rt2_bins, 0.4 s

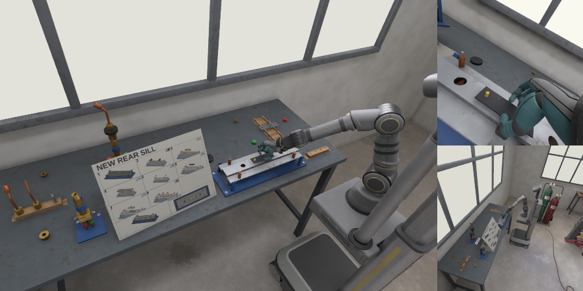R 423 295 81, 1 31 -95, 100 -2 0, 18, tips 13 16 92, 15 55 92, 5 38 53. Base. Camera -245 948 960, 63 -39 -67, -47 -88 7

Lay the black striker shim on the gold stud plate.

0 128 129 125 128 128 128 245 128 128 128 128 128 128 128 128 128 128 128 128
